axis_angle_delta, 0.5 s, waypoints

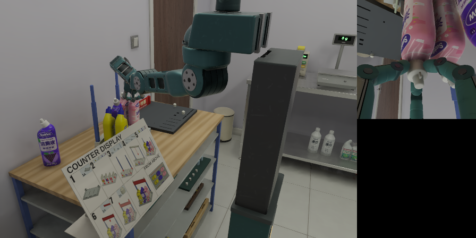R 634 -406 240, 39 -52 -76, 92 20 34, 24, tips 0 -20 151, 17 10 152, -18 10 152. Base. Camera -188 693 718, 41 -82 -41, -89 -46 2

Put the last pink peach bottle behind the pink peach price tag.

position: 0.0 -0.2 0.2; rotation: 0.56 0.83 -0.01 2.1; gripper: 0.9; thumb: 0.0 2.9 -1.8; index: -3.5 -2.0 -2.9; middle: 3.5 -2.1 -2.8
base: 0.0 0.0 0.0
